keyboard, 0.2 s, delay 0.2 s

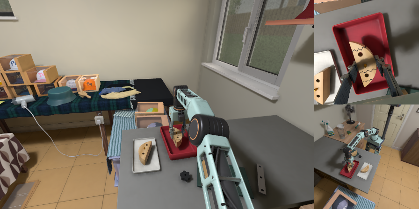R 121 568 713, 1 100 4, 98 -2 20, 53. Base. Camera 1602, 0 46 89, 100 0 0

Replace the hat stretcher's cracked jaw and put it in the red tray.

> f8 x9
